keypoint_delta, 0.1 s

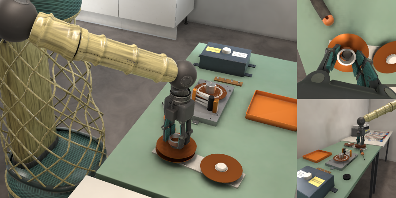R 113 813 1035, 0 100 0, 76 0 -65, 46. Camera 1701, 2 54 84, 100 -3 0

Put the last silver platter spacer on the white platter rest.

R500500499506500495494500506
